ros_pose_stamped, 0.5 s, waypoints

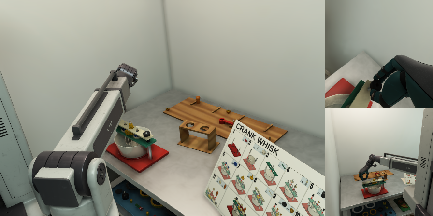R 383 517 1035, 0 0 -100, -27 96 0, 22, tips 15 27 122, 23 63 123, 7 65 123, -8 29 64, -17 31 56. Base. Camera -40 -710 1701, 42 78 -47, 84 -52 -11
pose: {position: {x: 0.3831, y: 0.5168, z: 1.0347}, orientation: {x: 0.135, y: -0.991, z: -0.001, w: 0.000}}
gripper: {position: 0.0217}
thumb: {thumb_x: 0.0148, thumb_y: 0.0272, thumb_z: 0.1220}
index: {index_x: 0.0235, index_y: 0.0630, index_z: 0.1229}
middle: {middle_x: 0.0065, middle_y: 0.0648, middle_z: 0.1226}
ring: {ring_x: -0.0078, ring_y: 0.0286, ring_z: 0.0642}
little: {little_x: -0.0168, little_y: 0.0310, little_z: 0.0564}
base: {forward: 0.0000, left: 0.0000, turn_left: 0.000}

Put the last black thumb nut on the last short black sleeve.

pose: {position: {x: 0.3821, y: 0.5158, z: 1.0231}, orientation: {x: 0.135, y: -0.991, z: 0.000, w: 0.000}}
gripper: {position: 0.0067}
thumb: {thumb_x: 0.0165, thumb_y: 0.0411, thumb_z: 0.1180}
index: {index_x: 0.0225, index_y: 0.0570, index_z: 0.1219}
middle: {middle_x: 0.0062, middle_y: 0.0592, middle_z: 0.1207}
ring: {ring_x: -0.0080, ring_y: 0.0287, ring_z: 0.0630}
little: {little_x: -0.0162, little_y: 0.0309, little_z: 0.0576}
base: {forward: 0.0002, left: -0.0002, turn_left: 0.000}
